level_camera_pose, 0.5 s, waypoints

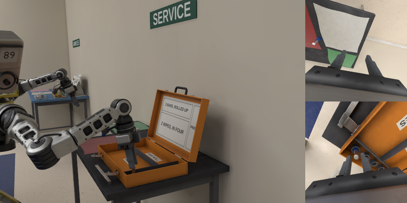R -81 377 970, 17 98 -3, 17 0 99, 28. L -489 279 1753, 34 93 16, -43 0 90, 60. Base. Camera 450, 0 16 99, 100 3 0
R480594493517598497517500599028 L378570688534593516457500590060 B500500500

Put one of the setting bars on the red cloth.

R474587496514599497536498593028
